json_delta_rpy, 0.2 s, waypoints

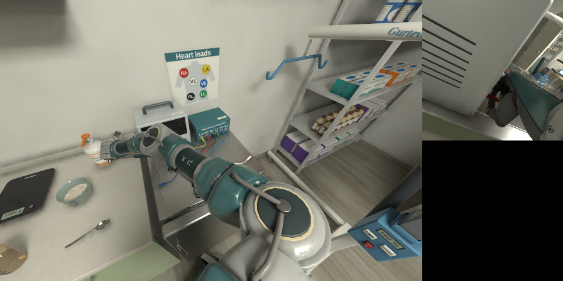R 636 -287 885, 3 -35 -94, -49 -82 29, 0, tips 19 35 106, 19 54 108, 7 45 63, -10 42 56, -22 41 51. Base. Head -53 44. Camera 104 -68 1472, 43 -57 -70, -80 -60 0

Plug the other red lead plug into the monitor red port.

{"arm": {"position": {"x": 9.6, "y": -5.4, "z": 1.1}, "rotation": {"roll": 0.1, "pitch": 0.1, "yaw": 1.0}, "thumb": {"thumb_x": 1.0, "thumb_y": 18.0, "thumb_z": -11.0}, "index": {"index_x": 4.0, "index_y": -18.0, "index_z": -14.0}, "middle": {"middle_x": 0.0, "middle_y": 0.0, "middle_z": -1.0}, "ring": {"ring_x": -0.2, "ring_y": 0.2, "ring_z": -0.4}, "little": {"little_x": 0.0, "little_y": 1.0, "little_z": -1.0}}, "base": {"forward": 0.0, "left": -0.1, "turn_left": 0.0}}
